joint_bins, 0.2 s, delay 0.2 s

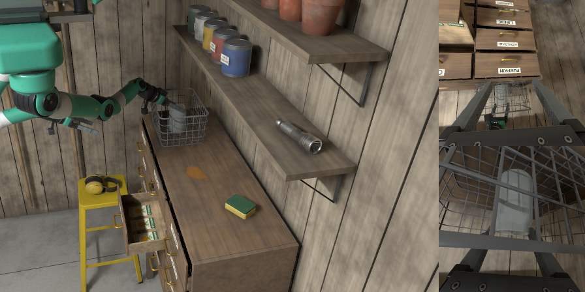R joints -35 56 42 150 51 -143, 611 115 406, 81 10 -58, -12 99 0, 64. L joints 0 -47 146 0 -42 0, 244 200 334, 84 0 -54, 0 100 0, 80. Torso joints 614. Base. Camera -125 -1421 1242, 46 72 -52, 86 -50 7

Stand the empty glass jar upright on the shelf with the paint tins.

126 131 143 130 146 123 189 128 128 128 128 128 128 255 128 128 128 128
